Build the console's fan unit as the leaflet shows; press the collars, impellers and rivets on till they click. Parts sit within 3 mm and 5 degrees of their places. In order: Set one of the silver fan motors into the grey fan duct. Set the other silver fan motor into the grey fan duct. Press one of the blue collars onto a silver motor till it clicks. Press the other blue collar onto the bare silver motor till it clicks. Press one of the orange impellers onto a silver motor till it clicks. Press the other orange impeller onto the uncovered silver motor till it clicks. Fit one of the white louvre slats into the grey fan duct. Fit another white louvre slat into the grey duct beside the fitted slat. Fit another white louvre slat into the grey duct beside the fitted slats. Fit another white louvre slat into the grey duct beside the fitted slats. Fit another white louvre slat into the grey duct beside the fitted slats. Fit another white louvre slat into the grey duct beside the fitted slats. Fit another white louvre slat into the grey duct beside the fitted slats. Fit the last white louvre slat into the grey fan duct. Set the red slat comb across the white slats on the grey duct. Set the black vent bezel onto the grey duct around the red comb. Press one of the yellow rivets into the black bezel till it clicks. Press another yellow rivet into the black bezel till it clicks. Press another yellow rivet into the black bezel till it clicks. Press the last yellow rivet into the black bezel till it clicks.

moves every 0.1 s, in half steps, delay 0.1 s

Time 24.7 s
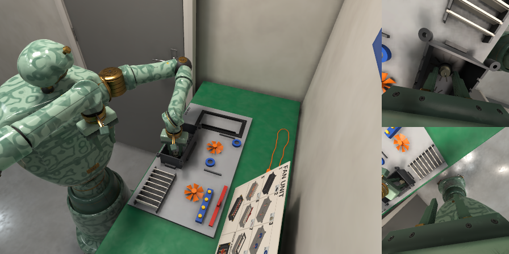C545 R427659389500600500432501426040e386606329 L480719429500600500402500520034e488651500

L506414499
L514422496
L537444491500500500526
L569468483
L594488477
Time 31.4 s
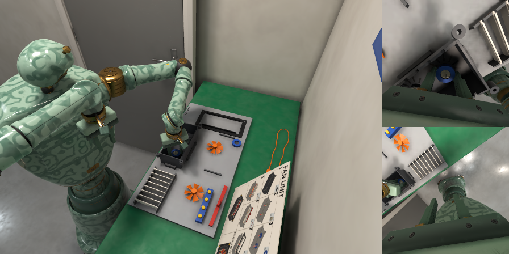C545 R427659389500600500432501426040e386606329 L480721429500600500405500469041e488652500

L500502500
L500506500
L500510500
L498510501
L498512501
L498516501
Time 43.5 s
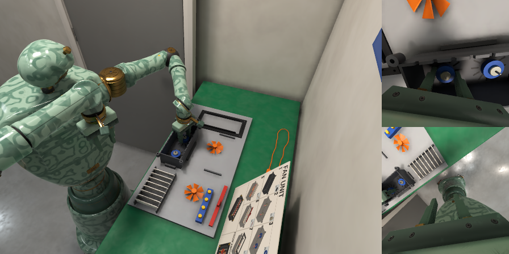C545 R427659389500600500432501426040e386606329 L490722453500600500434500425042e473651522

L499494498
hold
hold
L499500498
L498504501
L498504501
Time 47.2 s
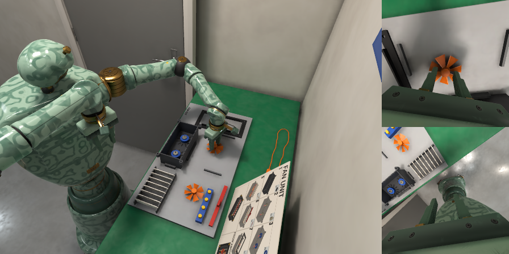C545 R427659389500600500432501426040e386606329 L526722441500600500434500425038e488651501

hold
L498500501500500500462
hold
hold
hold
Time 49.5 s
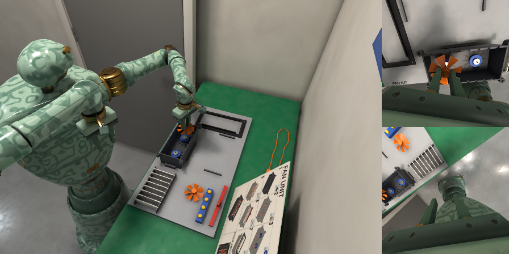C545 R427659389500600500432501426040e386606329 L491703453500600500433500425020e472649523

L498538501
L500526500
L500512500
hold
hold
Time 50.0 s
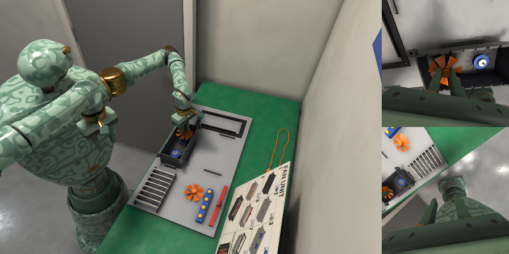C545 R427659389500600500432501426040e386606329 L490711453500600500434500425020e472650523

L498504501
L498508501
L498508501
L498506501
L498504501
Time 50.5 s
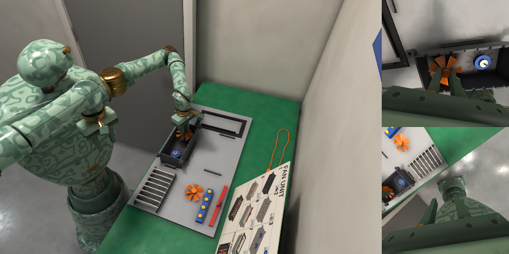C545 R427659389500600500432501426040e386606329 L490712453500600500434500425020e472650523

L500504500
L500506500
L500506500
hold
hold
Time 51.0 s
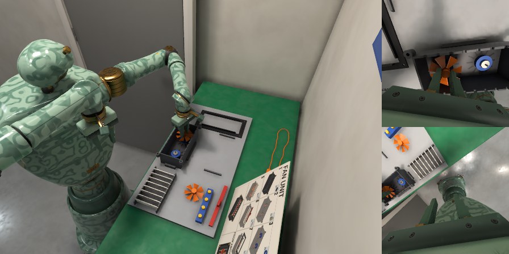C545 R427659389500600500432501426040e386606329 L490714453500600500434500425020e472650523

hold
L498504501
L498510501
L498512501
L500510500
L500510500
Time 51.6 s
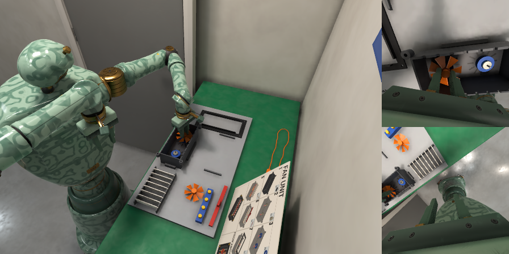C545 R427659389500600500432501426040e386606329 L489716453500600500434500425020e472650523

L500516500
L500524500
L498528501
L498528501
hold
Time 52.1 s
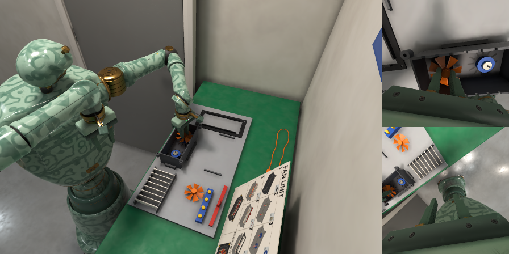C545 R426659389501600500432501426040e386606329 L489716453501600499434500425020e472650523

L499520503
L499512503
L499504503
L498498501
L498492501
L498490501
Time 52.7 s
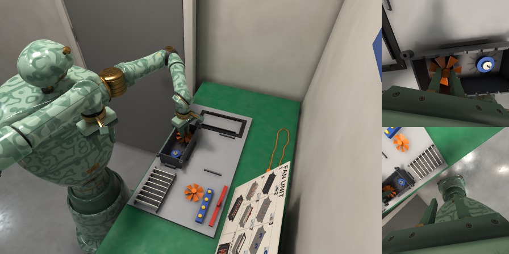C545 R427659389500600500432501426040e386606329 L490716453500600499434499425020e472650523

hold
hold
hold
L498500501
L498504501
hold
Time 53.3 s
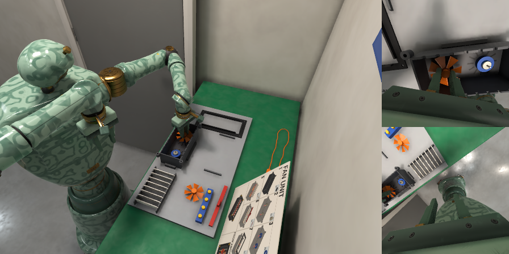C545 R427659389500600500432501426040e386606329 L490715453500600500434500425020e472650523

L500502500500500500512
hold
hold
hold
L498496501
L497482499
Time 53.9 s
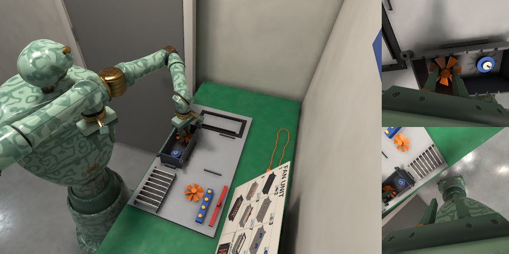C545 R427659389500600500432501426040e386606329 L490716453500600500434500425032e472650523

L500468496
L502456480500498500500
L505452459500496500506
L511464430501492502500e555486440
L513478407501488502500e565484418
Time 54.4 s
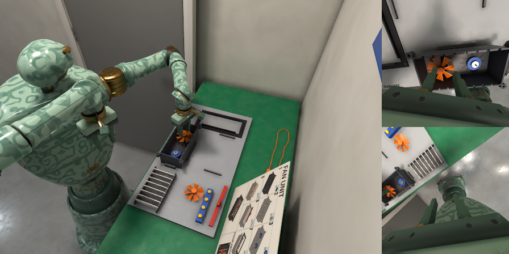C545 R427659389500600500432500426040e386606329 L490707448500600499435500424038e475649520

L518488395500486500500e565482404
L514496393500484500500
L516498392499482498500
L516500392497482499500
L516502392497484499500
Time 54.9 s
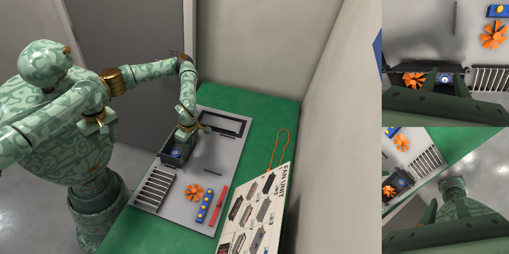C545 R427659389500600500432500426040e386606329 L495704421500600500446500416038e490646495

L517506393497484499500
L515512395499482498500
L514518397499484498500
L513526407499486498500
L512534420497488499500
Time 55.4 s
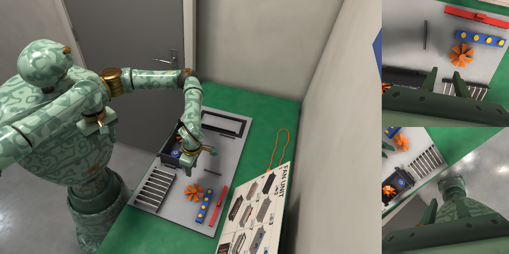C545 R427659389500600500432500426040e386606329 L499707394500600500459500409038e495647468

L509544443
L506548464
L505540481499500498500
L501528494
L500514500
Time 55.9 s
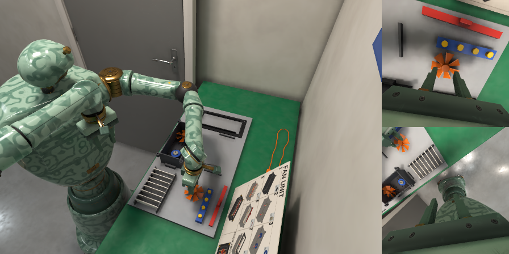C545 R427659389500600500432500426040e386606329 L501717382500600500463500407038e494653454

L499506503500500500500
hold
hold
L500508500
L500516500
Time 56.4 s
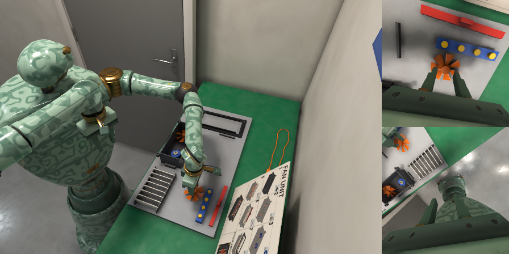C545 R427659389500600500432501426040e386606329 L501718382500600500463500407038e494654454

L500520500
L500514500
L500510500
hold
L499502503
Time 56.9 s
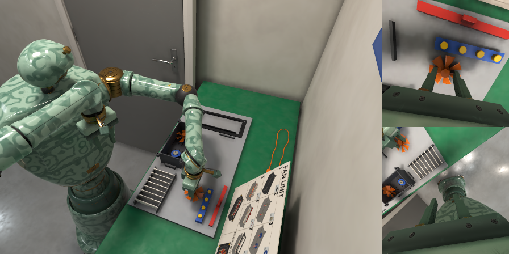C545 R427659389500600500432501426040e386606329 L501722382500600500463500407038e494656453

L499500503500500500462
hold
hold
L499498498
hold
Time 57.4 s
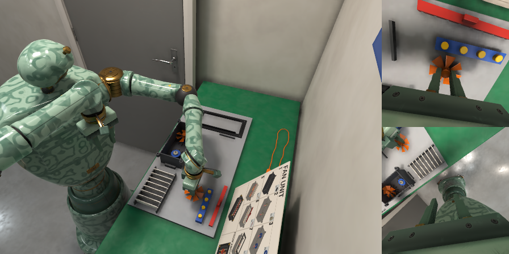C545 R427659389500600500432501426040e386606329 L501723382500600500463500407021e494656453

hold
hold
L499484503
L499466503
L496444509500498500500
L490432518
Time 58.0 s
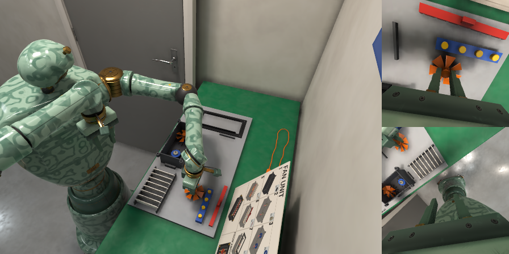C545 R427659389500600500432501426040e386606329 L501719382500600500463500407021e494655454

L484432531500494500500
L480440543501488502500
L473450559501484502500
L467462569501484502500
L461476582501482502500
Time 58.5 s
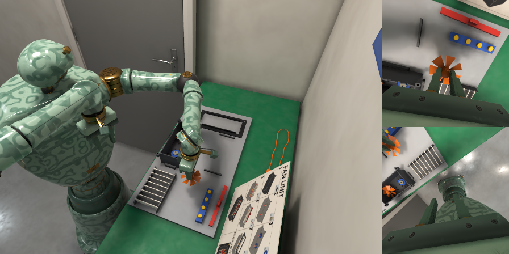C545 R427659389500600500432501426040e386606329 L497704391500600499470500405021e495647464

L458486592501480502500
L456494597501480502500
L456498597501480502500
L459500591501480502500
L463504581501484502500
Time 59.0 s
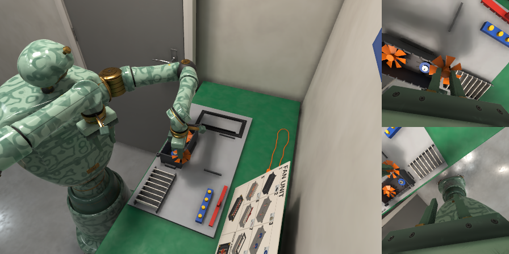C545 R427659389500600500432501426040e386606329 L487701415500600499486499401021e493646487

L471510563503490501500
L478518544
L489534523
L496544509
L499540503
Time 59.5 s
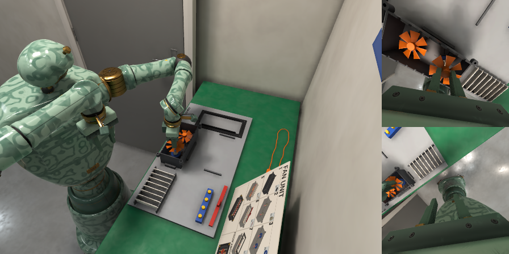C545 R427659389500600500432501426040e386606329 L480705429500600500494500400021e488649501

L500526500
L500512500
hold
L498500501
hold
hold
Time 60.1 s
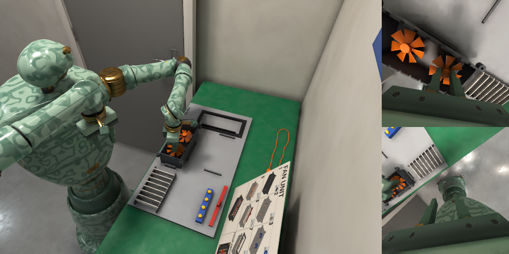C545 R427659389500600500432501426040e386606329 L480711429500600500494500400021e488651501

L498504501500498500500
L498508504
L498508504
L498506501
L500504500
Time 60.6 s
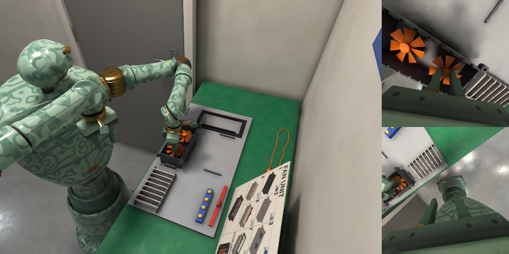C545 R427659389500600500432501426040e386606329 L480712430499600500495500400021e488651501

L500504500
L498504501
L498506501
hold
hold
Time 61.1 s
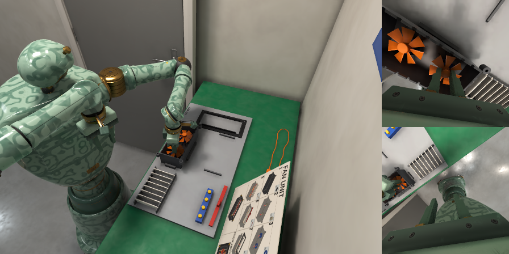C545 R427659389500600500432501426040e386606329 L480714430499600500495500400021e488652501

hold
L500504500
L500508500
L498512501e501496497
L498510501
L500510500
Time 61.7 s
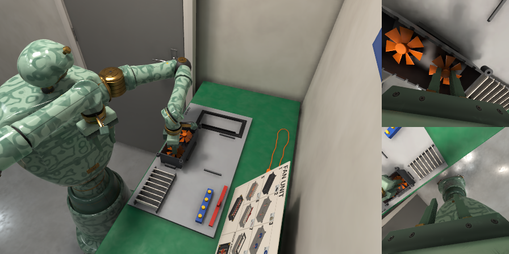C545 R427659389500600500432501426040e386606329 L480716430499600500495500400021e488652501

L500518500
L500524500
L498528501
L498530501
L498526501
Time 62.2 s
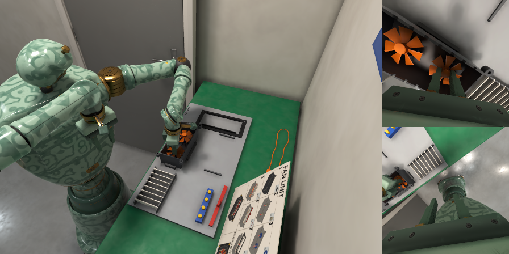C545 R427659389501600500432501426040e386606329 L480716429500600500495500400021e488652501

L498520501
L498512501
L498504501
L498498501
L498492501
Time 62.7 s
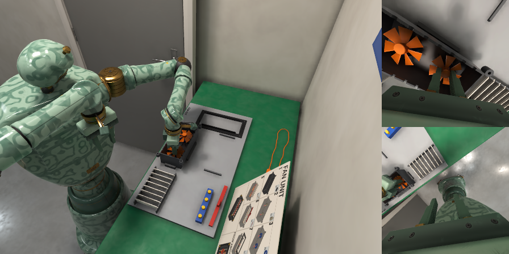C545 R427659389500600500432501426040e386606329 L480716429500600500495500400021e488652501

L498490501
hold
hold
hold
L498500501
L498504501
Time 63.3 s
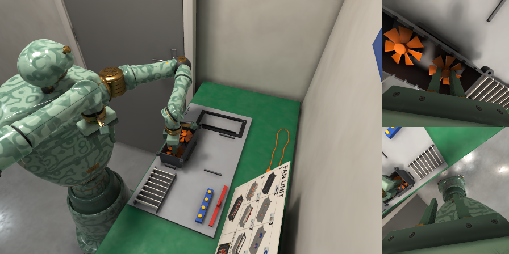C545 R427659389500600500432501426040e386606329 L480715429499600499495499400021e487652501

hold
L500500500500500500511
hold
hold
L498500501
L498498501
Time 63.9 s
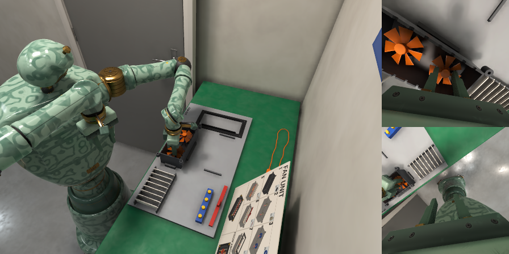C545 R427659389500600500432501426040e386606329 L480716429500600500495499400032e487652501

L499486498
L498468497
L493450485500506500500
L486440473500512500500
L478446453500518500500
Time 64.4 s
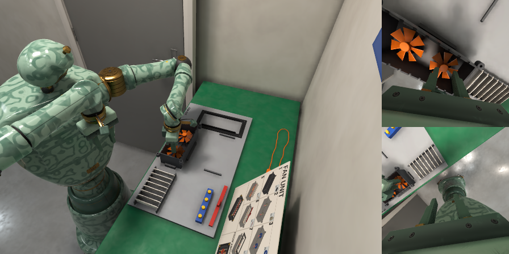C545 R427659389500600500432500426040e386606329 L479708428500600499493499400032e488650500

L471462438500522500481
L467484424500526500500
L466506422500528500500
L470530432500526500500
L475546447500522500500
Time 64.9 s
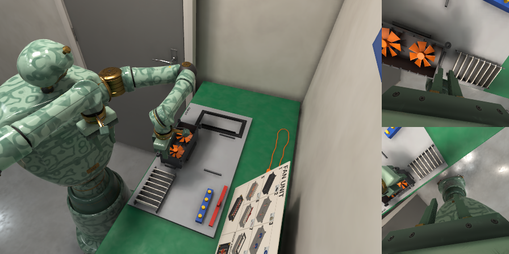C545 R427659389500600500432500426040e386606329 L472703411500600500471500404013e494647481

L485556467498514501500e504522460
L491556485
L497544495
L497528499499500498500
L500512500
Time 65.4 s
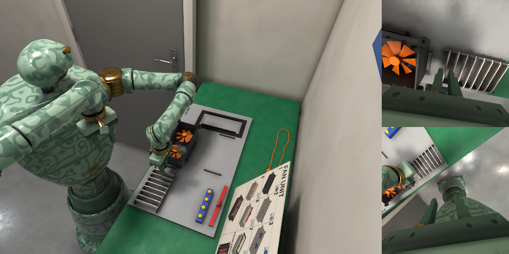C545 R427659389500600500432500426040e386606329 L469716404500600500464500407013e495653471

L500504500
hold
hold
L500508500
L501518502500502500500
L501522502
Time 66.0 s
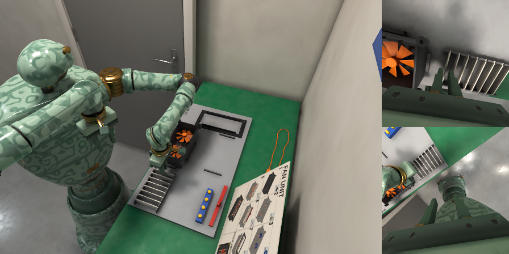C545 R427659389500600500432501426040e386606329 L469718404500600500463500407013e495654471

L500518500
L500510500
L498504501
L498502501
hold
